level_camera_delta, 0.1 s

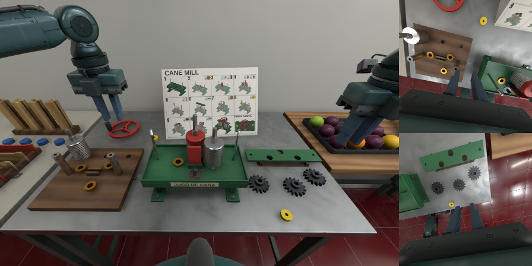R 337 222 267, 0 100 0, 100 0 -1, 21. L -242 228 372, 0 100 0, 100 0 0, 27. Base. Head 0 38. Camera 434, 0 61 79, 100 0 0

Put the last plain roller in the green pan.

R500500500 L448513511500500500503 B500500500 E500500
